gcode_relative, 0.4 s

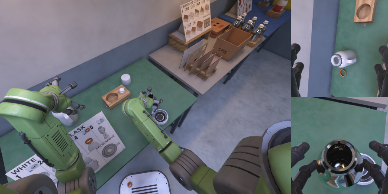R 538 -105 183, 58 -45 -68, -62 -79 -1, 100, tips 19 -58 146, 18 58 147, -18 47 147, -18 -47 147. L 457 271 404, 67 12 -73, -60 -50 -63, 126, tips 18 74 147, 18 -74 147, -18 -74 147, -18 74 147. Base. Camera 104 -9 845, 57 -8 -82, -14 -99 0

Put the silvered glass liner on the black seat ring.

T1 G91 G1 X-33.1 Y-55.5 Z-3.2 A0.1 B-0.1 C-12.5 S99.6
